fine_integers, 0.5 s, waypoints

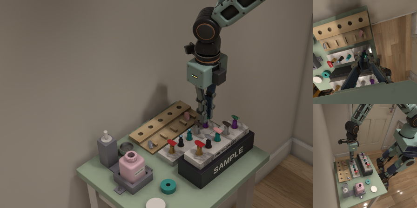R 538 165 66, 1 0 -100, 28 -96 0, 10. Base. Camera -366 782 990, 69 -36 -63, -49 -87 -4
53845,16535,6605,-31088,-4416,-116,1004,0,0,0

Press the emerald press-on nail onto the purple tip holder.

53735,16448,6793,-31105,-4423,-1,562,-10,0,1
